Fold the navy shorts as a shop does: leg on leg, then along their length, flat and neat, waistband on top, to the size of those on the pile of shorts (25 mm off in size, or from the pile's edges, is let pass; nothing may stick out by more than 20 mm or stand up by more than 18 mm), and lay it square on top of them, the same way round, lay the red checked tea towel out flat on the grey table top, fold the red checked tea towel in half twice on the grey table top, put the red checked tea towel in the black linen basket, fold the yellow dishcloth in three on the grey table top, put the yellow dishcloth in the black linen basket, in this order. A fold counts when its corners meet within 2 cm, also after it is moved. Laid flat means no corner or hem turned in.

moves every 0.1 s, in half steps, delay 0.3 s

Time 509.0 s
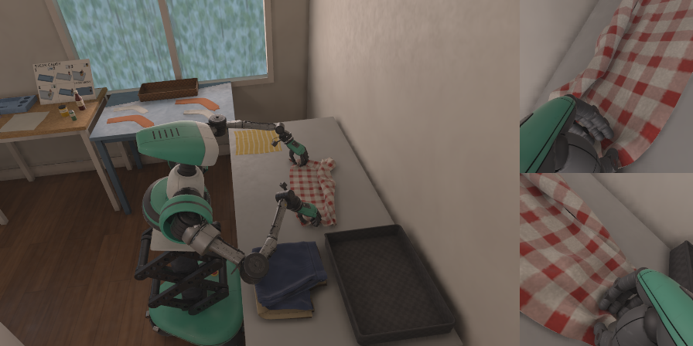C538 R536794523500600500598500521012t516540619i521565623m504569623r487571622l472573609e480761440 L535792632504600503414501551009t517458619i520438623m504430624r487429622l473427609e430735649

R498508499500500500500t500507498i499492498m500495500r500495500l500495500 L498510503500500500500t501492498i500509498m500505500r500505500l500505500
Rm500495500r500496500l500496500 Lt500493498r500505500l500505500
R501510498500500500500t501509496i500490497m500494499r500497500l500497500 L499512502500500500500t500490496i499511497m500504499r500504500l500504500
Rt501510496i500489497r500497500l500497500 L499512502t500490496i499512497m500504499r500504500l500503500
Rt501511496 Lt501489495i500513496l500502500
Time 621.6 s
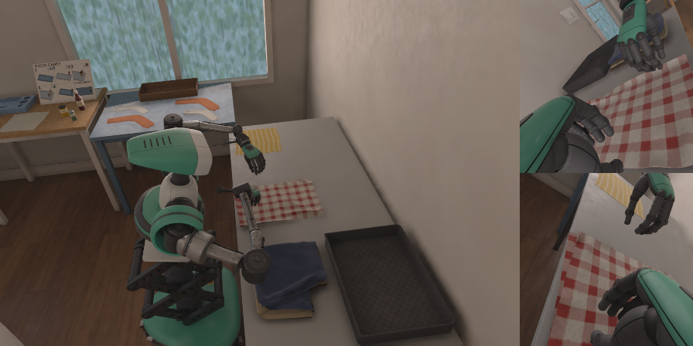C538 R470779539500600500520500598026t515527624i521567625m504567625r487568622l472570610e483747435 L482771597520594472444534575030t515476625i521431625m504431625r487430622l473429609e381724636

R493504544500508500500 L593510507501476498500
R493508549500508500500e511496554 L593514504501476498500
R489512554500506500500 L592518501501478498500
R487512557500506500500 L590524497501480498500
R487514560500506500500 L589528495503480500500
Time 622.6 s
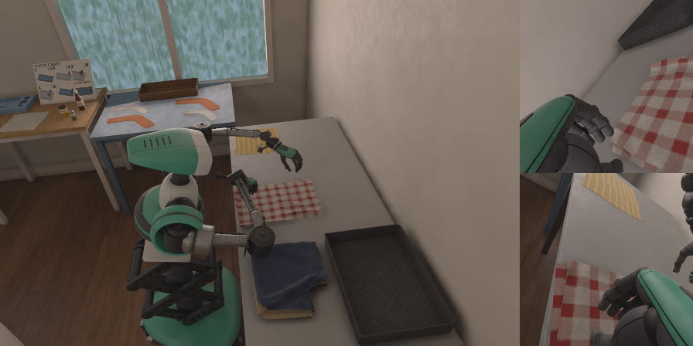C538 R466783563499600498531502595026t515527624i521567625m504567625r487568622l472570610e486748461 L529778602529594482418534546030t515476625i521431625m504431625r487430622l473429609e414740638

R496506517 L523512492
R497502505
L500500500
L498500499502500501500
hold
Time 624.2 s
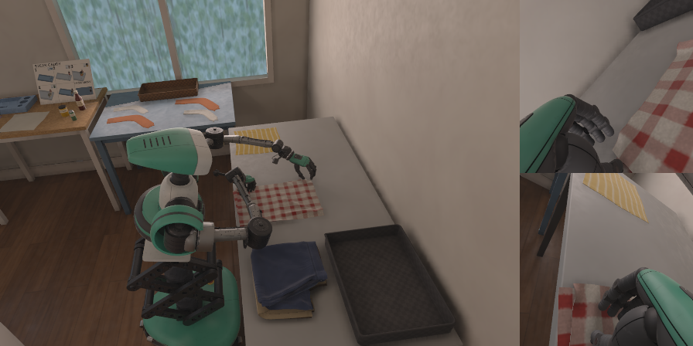C538 R463791576500600498535501594026t515527624i521567625m504567625r487568622l472570610e484751473 L544788599531594487413534537030t515476625i521431625m504431625r487430622l473429609e427745633

L497500500r500501500
L497504500
L500506500
L500506500
L500508500
Lt500501500
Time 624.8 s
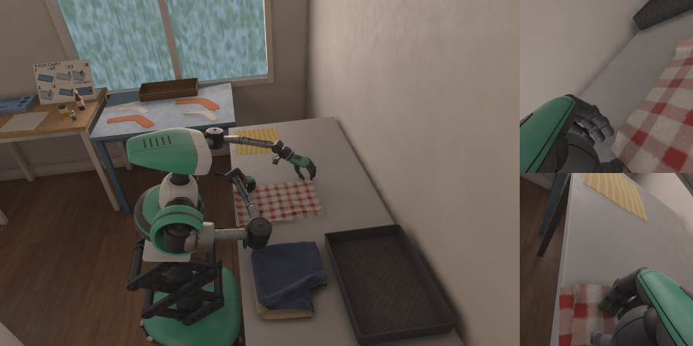C538 R463791576500600499535501594026t515527624i521567625m504567625r487568622l472570610e483751473 L544789599532594487413534537029t515475625i521431625m504431625r487431622l473429609e427745633

hold
Lt500502500
Lt500503500
hold
Lt500504501
hold
Lt500504501
hold
R500502500 Lt500505501
hold
R500502500
R502502501
R502504501 L500508500t501505501
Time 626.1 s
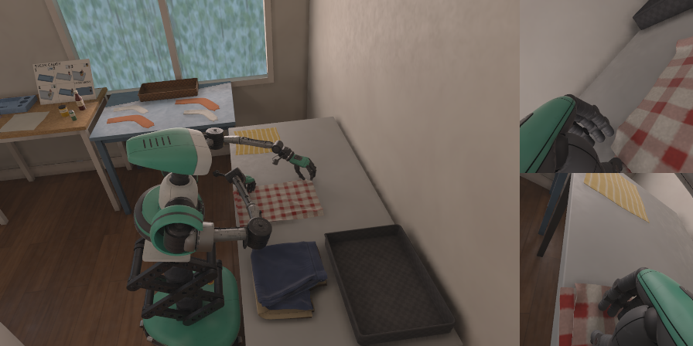C538 R463791576500600499535501594026t515527624i521567625m504567625r487568622l472570610e483751473 L544789599532594487413534537028t515474624i521431625m504431625r487431622l473429609e427745633

Lt501506501
R500502500
R498502499
R497502498 L498508499t500506501
R494502498500498500500
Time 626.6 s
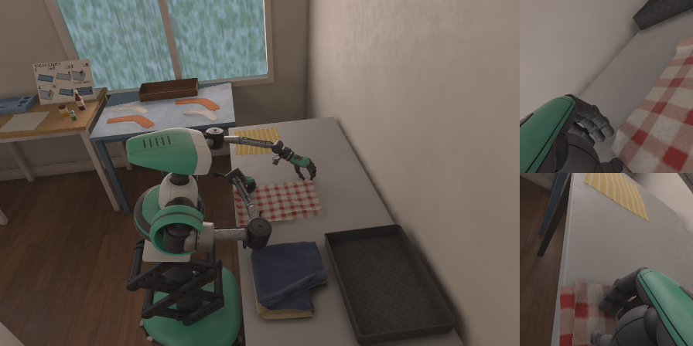C538 R463792576500600499535501594026t515527624i521567625m504567625r487568622l472570610e483752473 L544789599532594487413534537028t515474624i521431625m504431625r487431622l473429609e427745633

R491502499
R488502496500496500500t500499500 Lt500507501
R488502496
R488502496499496502500
R488502496 Lt501507501
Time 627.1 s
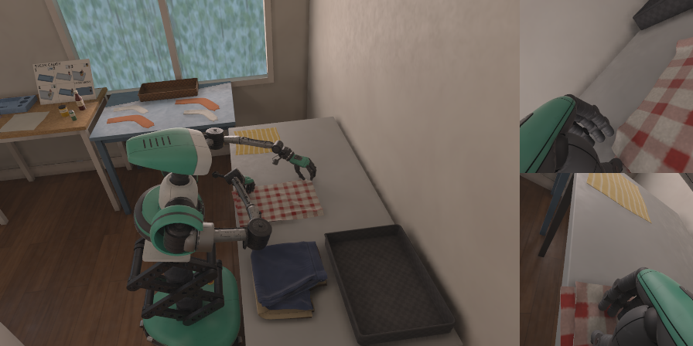C538 R461792575500600499534501594025t515527624i521567625m504567625r487568622l472570610e483752473 L544789599532594487413534537028t515474624i521431625m504431625r487431622l473429609e427745633

R490502498500498500500i500501500
R491502499500498500500
R493502500t501499501
hold
hold
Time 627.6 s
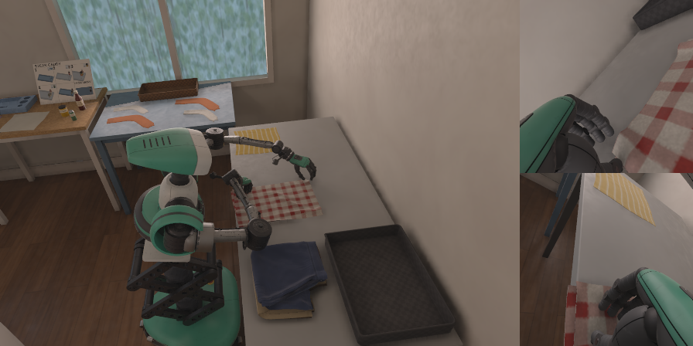C538 R459792574500600499532501595026t514527624i521568625m504567625r487568622l472570610e483752473 L544789599532594487413534537029t515475624i521431625m504431625r487431622l473429609e427745633

Ri500499500
R500502500t502498500
hold
Lt501507501
R498502499t502498501i500500501
R496502499
R492502497i501499500
R491502496t501498500
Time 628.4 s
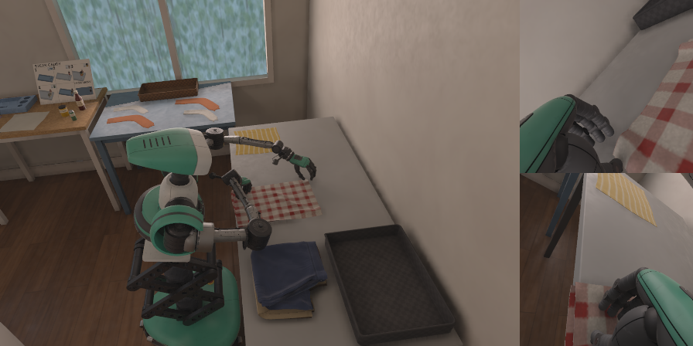C538 R458792574500600499531501595026t515527624i521567625m504567625r487568622l472570610e483753473 L544789599532594487413534537029t515475624i521431625m504431625r487431622l473429609e427745633

R492502497 Lt500507501
R494502498
R496502499
hold
hold
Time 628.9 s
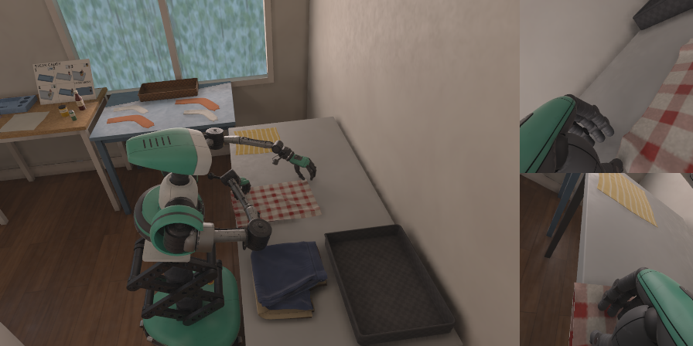C538 R456792573500600499531501595026t515526625i522567626m504567625r487568622l472570610e483753473 L544789599532594487413534537029t515475624i521431625m504431625r487431622l473429609e427745633

Ri499500500
Rt500499500
hold
Ri500501500
R500492500 L500500500r500499500
R500476500 L499486502
R505460496502508501500t500494500i500506500m500506500r500506500l500506500 L496468502500496503500t500513501i500494500m500494500r500494500l500494500
R510450490502518501500t500489500i500511500m500512500r500510500l500511500 L492452504501492506500t500512500i500489500m500489500r500489500l500488500
R519450479501526498500t500485500i500515500m500515500r500514500l500514500 L482450505503490510500t500511499i500484500m500485500r500484500l500485500
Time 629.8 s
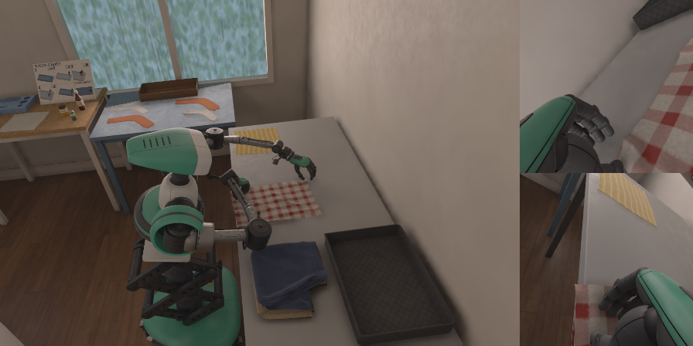C538 R456791573500600499531501595027t515525624i521568625m504567625r487568622l472570610e483753473 L544789599531594487413534537032t515478625i521431625m504431625r487430622l473429609e427745633

R534454470501532498500t500484500i500516500m500516500r500516500l501514499 L471458506504488512500t500509499i500485500m500486500r500486500
R547462462500534500500m500511500r500512500 L461466507504486512500t500505499r500491500
R554468455500532500500 L455472505504486512500i500496500m500495500l500496499
R558474453500530500500l500501500 L450476501505486513500
R559478451500530500500l499501500 L448478500505488513500
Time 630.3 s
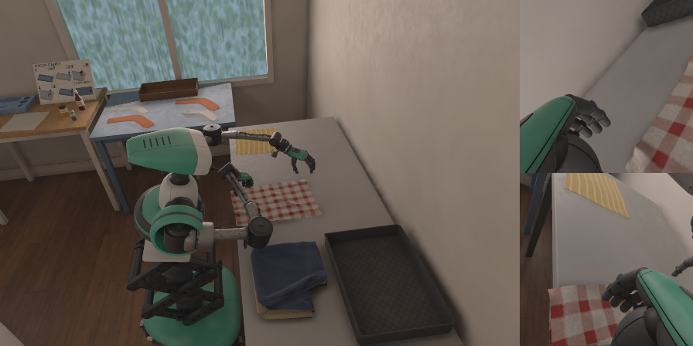C538 R462779568500600500550500586063t515508625i521586626m504585625r487585622l473588609e485749471 L539778600525596491408527530066t515494625i521413626m504414625r487413622l473412610e425741635

R560480449500532500500t500495500i500505500m500505500r500505500l499506498e507486459 L448484498504488512500t500505500i500496500m500495500r500495500l500495498
R560482449498532499500t500493500i500507500m500507500r500508500l499507497 L447488495504488512500t500507500i500493500m500493500r500492500l500494497
R561484452498530499500 L445488491502488511500
R561486452500530500500m500503500 L444488490500488510500
R562488451500530500500l500503499 L440492487500488510500
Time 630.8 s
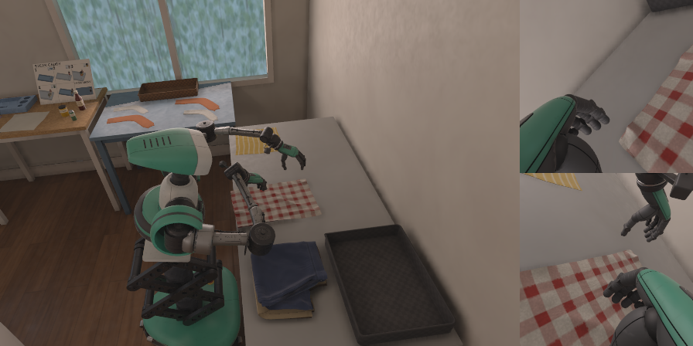C538 R477773555500600501573500568075t515502625i521592626m504592625r487592622l472593608e487746461 L525773600515599497403515519075t515498624i521408626m504408626r487408622l473407608e417737638

R562490451500528500500 L440494485502488511500
R563492449500528500500 L439494482502490511500
R563494449500528500500 L441496480500490510500
R556496456498524499500e496490470 L447496482499490509500
R543496467498518499500 L456498486500492507500
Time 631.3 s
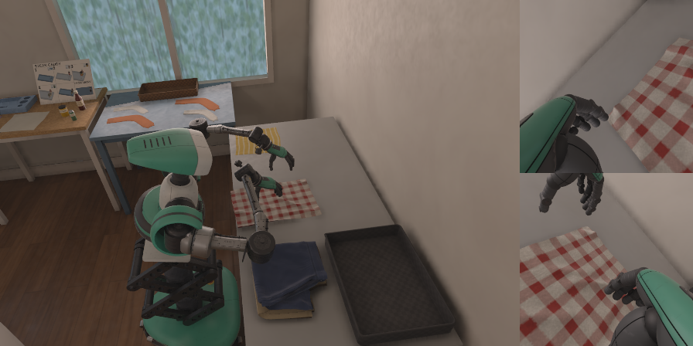C538 R496769541500600501590500544084t515497624i521596626m504596625r487597622l472597606e487744448 L508770596505600500400505507084t515503624i521404626m504404625r487403622l473406607e407733639

R527498480500512500500 L473498490
R511500491 L488502496
hold
L500500500
hold
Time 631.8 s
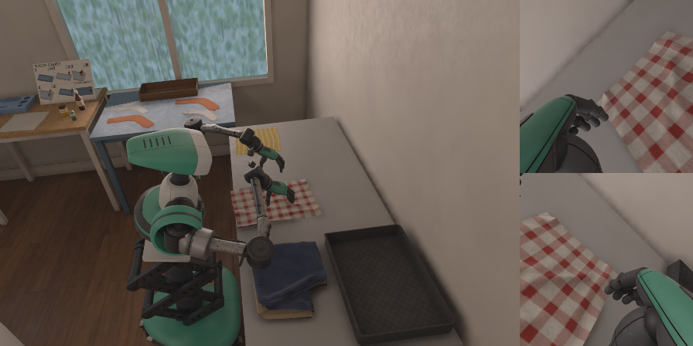C538 R506769534500600501595500530084t515497624i521596626m504596625r487597622l472597606e486743443 L498770593501600500400501501084t515503624i521404626m504404625r487403622l473406607e402732640

R499506502t500497500i500504500m500503500r500503500l500502499 L500504497t500503500i500497500m500497500r500497500l499494497
R499518502 L497516493500498500500
R500536503i500502500 L496530488500496500500
R499552504498498499500m500501500 L495544482500494500500l499496498
R498560506 L495552477500494500500
R498562506499498502500 L495554477500494500500
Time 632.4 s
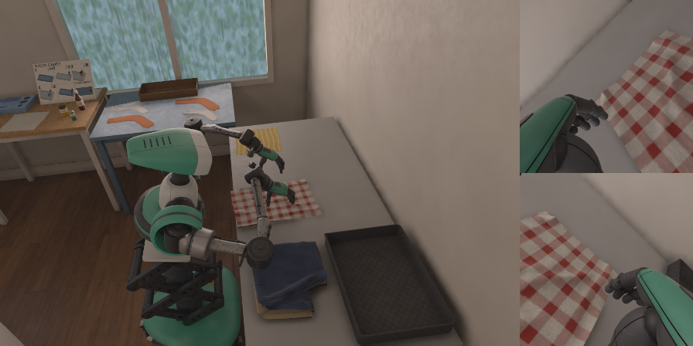C538 R506771534500600501595500530089t515495624i521599626m504598625r487599622l472599605e486744443 L498771592500600500400500501088t515505624i521401626m504402626r487401622l473405607e402732640

R499556504e496518499 L494546481
R499544504 L494536484501496498500
R500524503 L495522489
R499510502 L498510496500498500500
hold
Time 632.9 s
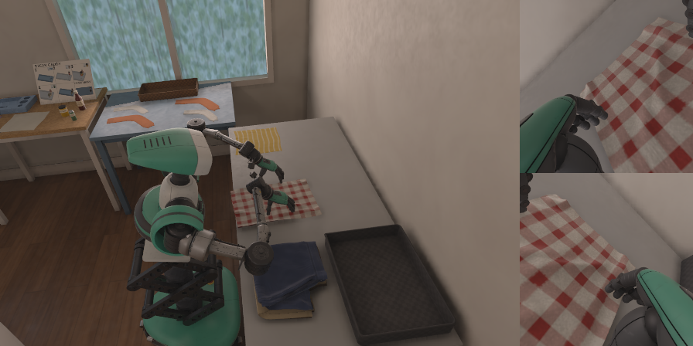C538 R505787535499600499595501531090t515494624i521599626m504599625r487600622l472599605e484751443 L497785587500600500400500496090t515506624i521401626m504401625r487400622l473404606e405735639

hold
hold
R498502496500502500500 L496502502500496500500
R497508493500506500500 L492506504501494498500
R496510492500508500500 L491510506501492498500
R497510493500506500500 L491510506501492498500
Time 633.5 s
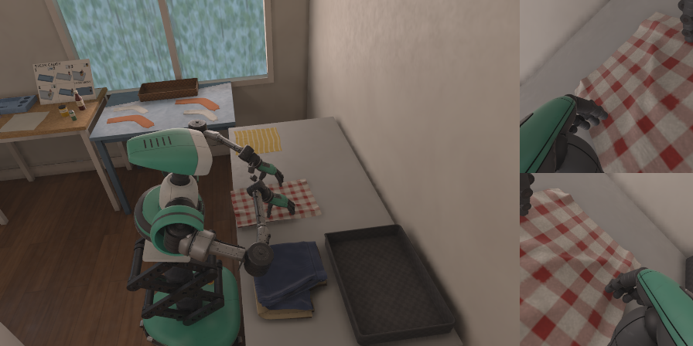C538 R505789536499600499595501531090t515494624i521599626m504599625r487600622l472599605e484752443 L496787586501600500400501494090t515506624i521401626m504401625r487400622l473404606e405735639

R498506496 L495506504500494500500
hold
hold
hold
R500500500 L498502499
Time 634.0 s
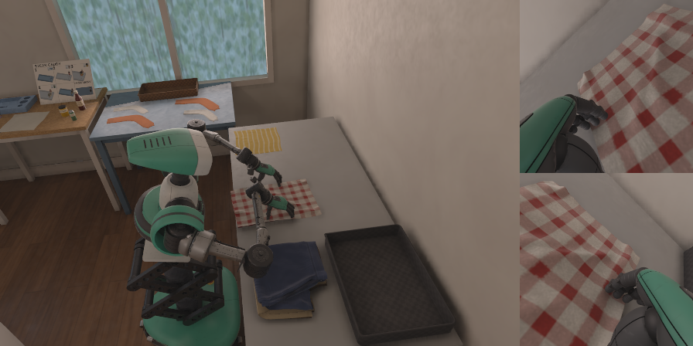C538 R505791534499600500596501527090t515494624i521599626m504599625r487600622l472599605e484753442 L495790587502600500401502488090t515506624i521401626m504401625r487400622l473404606e404735639

R500502500 L498504499
R500506500 L500506500
R500508500 L500506500
R500508500 L500508500
R500506500 L500508500
R498508499 L500508500
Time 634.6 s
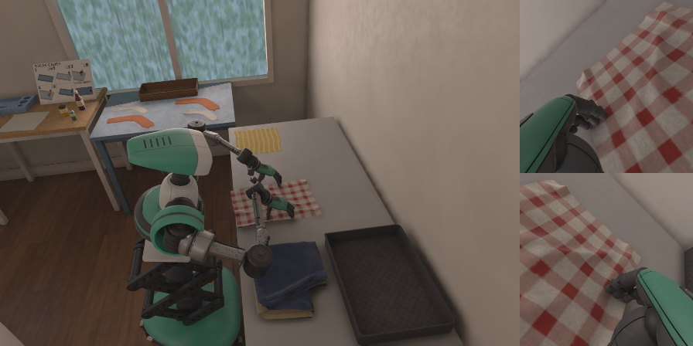C538 R505792534499600500596501527090t515494624i521599626m504599625r487600622l472599605e484753442 L495791587501600500401501488090t515506624i521401626m504401625r487400622l473404606e404735639

L500508500
R500508500
Rm500500501
Lt501499501
Lm501499500
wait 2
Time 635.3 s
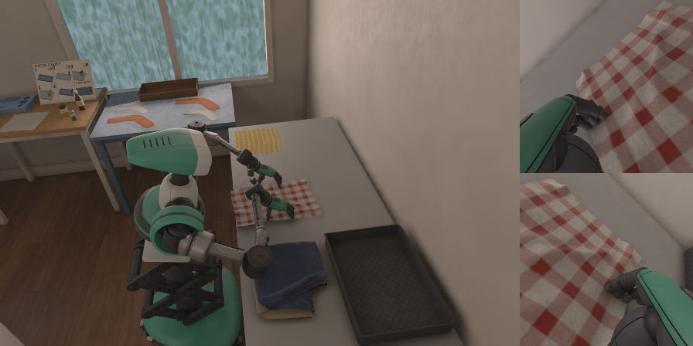C538 R505793534500600500596500527090t515494624i521599626m504599625r487600622l472599605e483754442 L495791587502600501401502488090t515506624i521401626m504401625r487400622l473404606e404736639

Rm501501501 Lt501500500
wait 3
R500508500500500500500 Lm500500501
Rt500502500r500496499l500497501 Lm500501500r500504500l499500500
Rt500512502i500495501m500497500r500494499l500496502 Lt501489502i499506501m500504500r500506500l499501501
Rt501523502i500489502m500494500 Lt501477502i499512502m500507500
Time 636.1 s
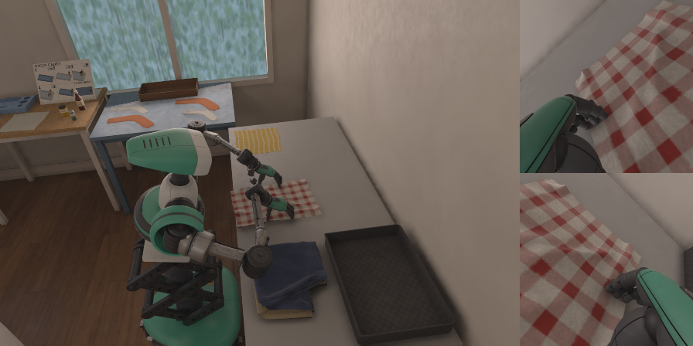C538 R505793534501600500596499527090t515494624i521599626m504599625r487600622l472599605e483754442 L495791587501600500401502488090t515505625i521401626m504400625r487400622l473404606e404736639

Rt501530501i500486502m500492500 Lt501468501i499515502m500509501
Rt502530500i500487501m500492500l500498501 Lt502470500i500513501m500508501r500502500l500501500
R503510500t502524498i500490500m500494500r500498500l500497501 L503510502t502477498i500509500m500506500r500503500l500502501
R504510501t502517496i500492498m500493499r500495500l500496502 L503508502t502484496i500507498m500505499r500504500l500503501
R504508501t501515494i500486496m500485498r500490501l500492502 Lt503481493i500517496m500517498r500508500l501507502
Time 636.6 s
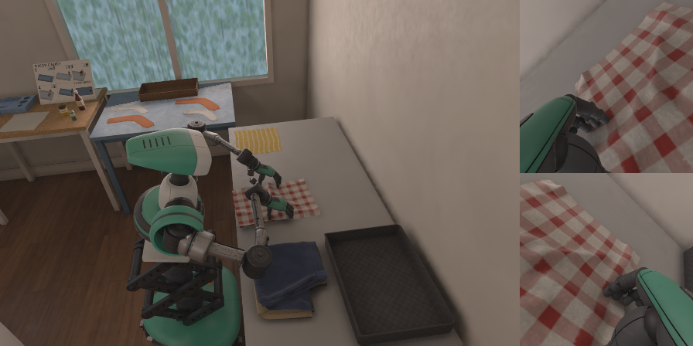C538 R504792534501600500596499527070t514507626i521589627m504594626r487594621l472596607e483754442 L494791587501600500401501488068t514493626i520411627m504407625r487406622l472405607e404736639

Rt500507496i500489497m500488499l500493501 Lt502489495i500513497m500514499r500506500l500504501
Rt499491501i500500499m500498500r500498500l500498500 Lt500508500i500501499m500503500r500502500
Rt499474504i500514501m500509501r500504500l500505499 Lt498528504i500484501m500489501r500497500l500497500
Rt499471503i500517501m500512501r500505500 Lt498532504i501481501m500486501r500496500l501498500
Rt500475501i500514500m500510501l500507498 Lt499524501i501483500m500487501
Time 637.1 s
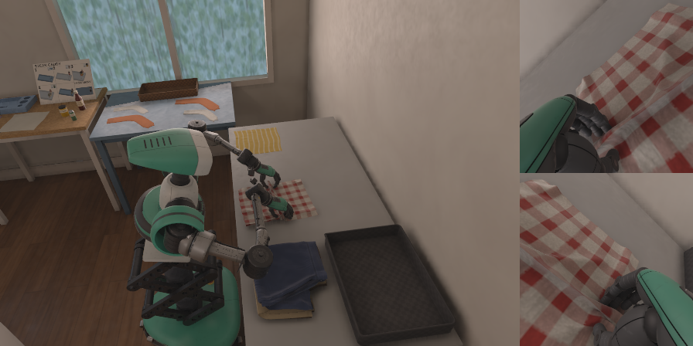C538 R505793534501600500596499527025t516535621i521572624m504578624r487585622l473585610e483754442 L495791587502600500401502488020t517462620i520430624m504424624r487414622l472412609e404736639

Rt500481499i500506500m500504500 Lt500517500i500493500m500491501l500499500
Rt500487499i500501500 Lt501512499i500499500m500494500
Rt500492499
R498506499t500505501i500498500m500499500r500496500l500495501 Lt501500500i500501500m500499500r500503500l500503501
Rt500521501i500492500m500495500r500495500 L500506500t501486501i500505500m500504500r500504500l500504501
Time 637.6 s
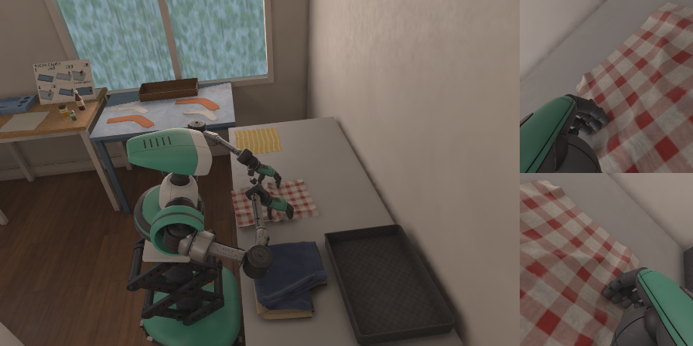C538 R505793534501600500596499527074t515501624i521590625m504589625r487589622l473592608e483754442 L495791587502600500401502488073t514497624i521409625m504409625r487410622l473409608e404736639

R498508499t501533499i500486500m500492500 L500508500t501473500i500511500m500507500
Rt502535496i500485499m500491499r500497500l500498500 Lt502465497i499515500m500510500r500502500
R503510500i500488499m500491499r500494500l500494500 Lt502470495i500513499m500510499r500504500l500502499
R504508501t501510498i500491499m500489500r500489500l500489500 L503508502t502484496i500511498m500511499r500510500l499506499
Rt499500500i500495499m500493500r500491500l500492500 Lt500498499i500506499m500507500r500508500l500508499
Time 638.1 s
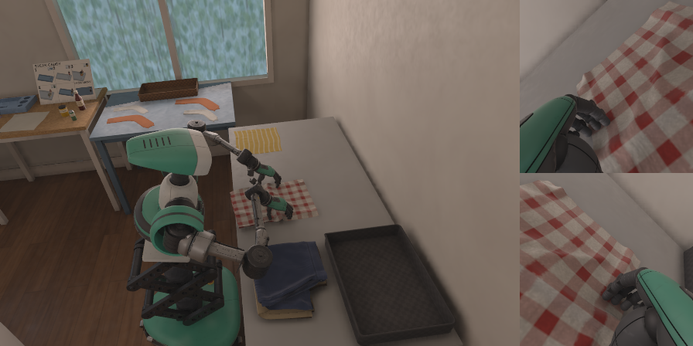C538 R504793534501600500596499527058t515511625i521582625m504585625r487585622l473587609e483754442 L494791587502600500401502488064t514492625i521415625m504411625r487414622l473414610e404736639

Rt499489503i500504501m500501501r500499500l499500500 Lt499512503i500497501m500500501r500502500l500503499
Rt499479503i500513501m500509501r500508500l500506500 Lt499522504i500489501m500494501r500494500l499492499
Rt499478502i500514501m500510501r500510500l500509500 Lt499523503i500487501m500492501r500493500l499490499
Rt499479501i500512500m500509500 Lt499520501i500489500m500493501
Rt499483500i500505500m500506500l500504500 Lt500517500i500495500m500495501
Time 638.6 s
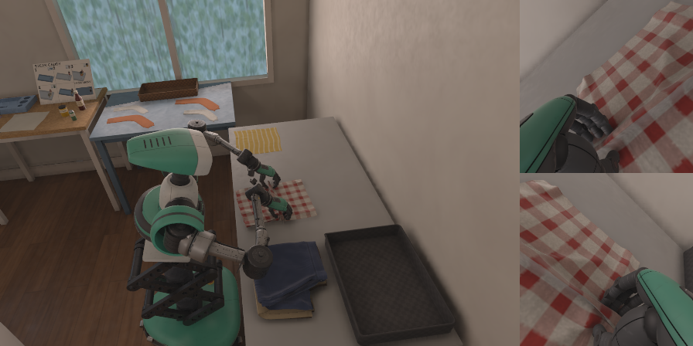C538 R505793534501600500596499527026t516532622i521570624m504574624r487575622l473577609e483754442 L495791587502600501401502488027t516468622i521429624m504423624r487422622l473424610e404736639

Rt500486500i500501500m499504500 Lt500513500i500499500l500499500
Rt500490500 Lt501509499m500497500
Rt500501500r500496500l500496500 Lt501496500i500502500m500499500r500504500l500504500
Rt501515500i500494500m500497500r500495500l500495500 Lt501482500i500507500m500503500r500505500l500505500
Rt501527498i500489500m501494500 Lt502470498i500512500m500507500
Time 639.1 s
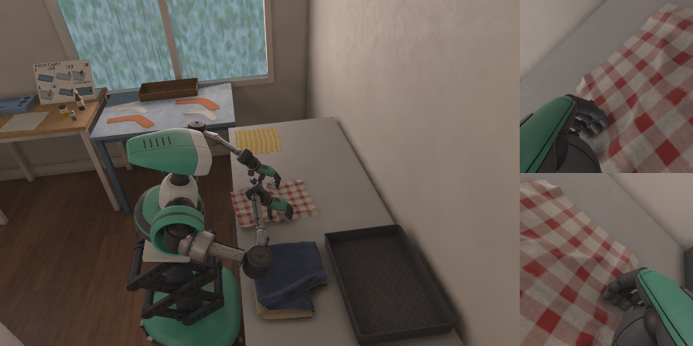C538 R505793534501600500596499527064t515507624i521585625m504586625r487585622l472587610e483754442 L495791587502600500401502488063t514494624i521415625m504416625r487415622l472414609e404736639

Rt502535495i500485499m501491500 Lt502466494i500515498m500509499
Rt502530494i500485498m500490499r500496500l500496500 Lt502473494i500514498m500510499r500506500l500505500
Rt501515497i500488498m500490499r500491500l500491500 Lt501490497m500509499r500510500l500509500
Rt500500501i500493499m500493500r500489500l500489500 L497506500t500502502i500504500m500506501r500511500l500511500
Rt499494503i500497500m500496501r500490500l500491500 L497508500t499508504m500504501r500509500l500509500
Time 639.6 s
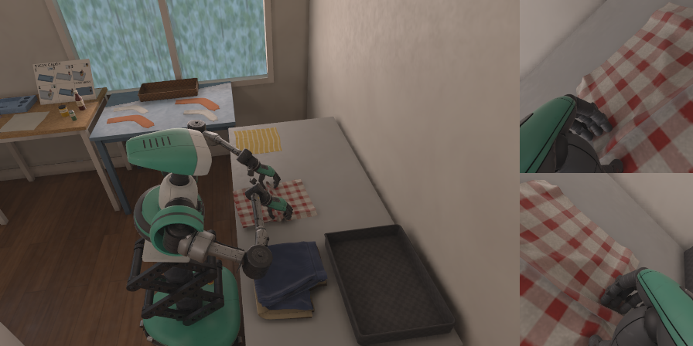C538 R505793534501600500596499527036t516527622i521575625m504580625r487580622l472582610e483754442 L495791587502600500401502488031t516470622i521426625m504422624r487420622l472418609e404736639

R498506499t499492503i500500501m500498501r500493500l500494500 Lt499508503i500500501
R498508499t499493502l500496500 Lt499506502r500504500l501504500
Rt499493502m500499501r500497500l500497500 Lt499505502m500501501r500503500
Rt499494502i500501501 Lt499505502i500499501l500502500
Rt499494502i500502501m500500501r500500499 Lt500506501i500498501m500500501r500500499l499500500
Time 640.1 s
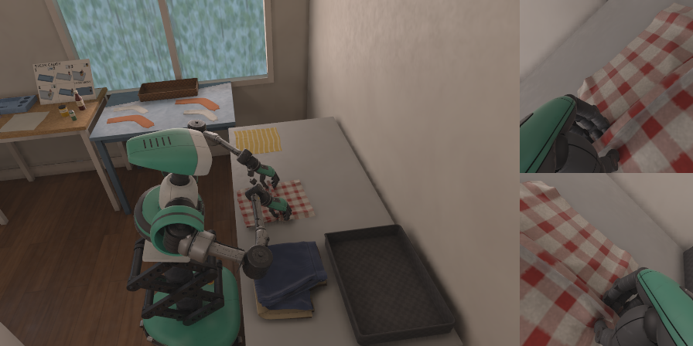C538 R505793534501600500596499527016t516537621i521566624m504570624r487567622l472569610e483754442 L495791587502600501401503488017t516465622i521434624m504432624r487434622l472431609e404736639

Rt499490502i500506501m500504501r500506500l500505500 Lt500510502i500495501m500496501r500494500l500494500
Rt499488502i500507501r500508500l500508500 Lt500511501i500494500r500492500l500492500
Rt500487501i500508500m500505500r500509500l500509500 Lt500511501i500493500m500494500r500490500l501491500
Rt500490501i500503500m500501500r500503500l500504499 Lt500509501i500497500m500497500r500496500l500497500
R500508500t500491501i500502500 L499508502t500508502i500498501m500498501
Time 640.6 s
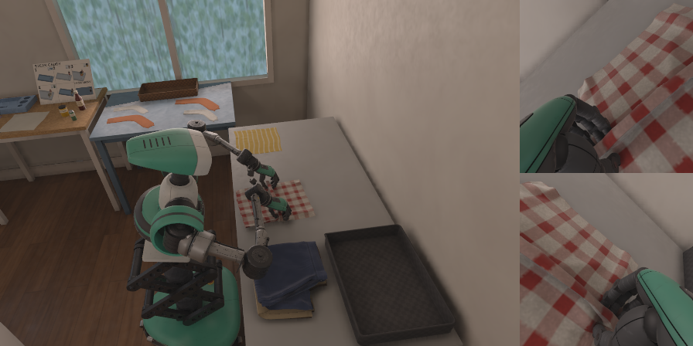C538 R505793534501600500596498527023t515531623i521568625m504570625r487568622l472569610e483754442 L495791587502600501401502488023t515470623i521432625m504431625r487433622l472431609e404736639

R500508500500500500500t500497501m500501500r500495500l500495500 Lt500502501m500499501r500505500l500505500
Rt500508499i500496499m500499500 L499508502500500500500t501492499i500503499m500501500r500505500
Rt501519496i500490498m500496499 Lt501483496i500509498m500504499r500505500l500504500
Rt503527491i500485496m500493498 L500508500t502480494i500510497m500505498
Rt502520493i500489497m500494498r500498500l500498500 Lt501487496i500507499m500505499r500502500l500502500
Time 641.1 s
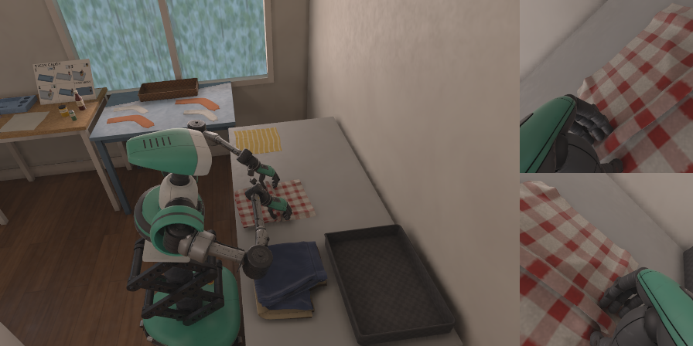C538 R505793534501600501596499527033t515525623i521572625m504572625r487570622l472572609e483754442 L495791587502600500401502488032t515475624i521428626m504428625r487429622l472428609e404736639

Rt501506498i500495499m500496500r500496500l500496500 Lt500498500i500503500r500503500l500503500
Rt499497502i499499500m500499501 Lt499505502i500499501m500500501
Rt499494503i500500501r500497500l501497500 Lt499506503r500502500l500503500
Rt499493503m500500501r500497500l501498500 Lt499506502i500498501m500500501r500502500
Rt499493503i500501501m500501501l500498500 Lt499505502
